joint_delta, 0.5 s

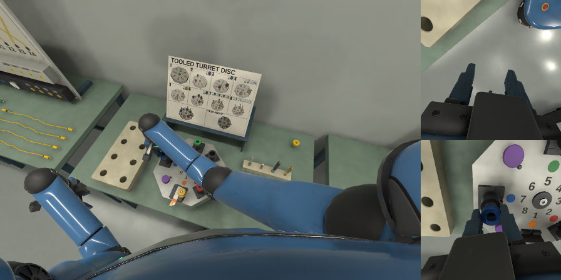R joints -37 34 63 0 -97 52, 523 116 969, 0 0 -100, -26 -97 0, 32. L joints 35 3 110 0 -112 -111, 375 424 972, 0 0 -100, -97 -25 0, 52. Torso joints 807. Base. Head -11 58. Camera 98 -14 1718, 52 -10 -85, -20 -98 0

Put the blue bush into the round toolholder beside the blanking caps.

R501503455499541499490 L499501499500500501500 B500500500 E501500
